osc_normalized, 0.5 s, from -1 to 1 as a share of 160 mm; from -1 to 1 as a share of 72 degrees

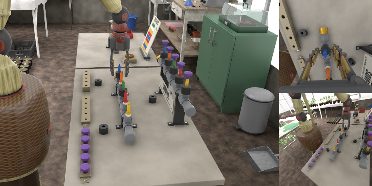R 495 289 104, 0 0 -100, 100 3 0, 52. Camera 505 -1079 697, 6 89 -46, 100 -5 4

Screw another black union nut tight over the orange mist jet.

[0.001, -0.001, 0.136, -0.001, 0.002, 0.049, 0.21]
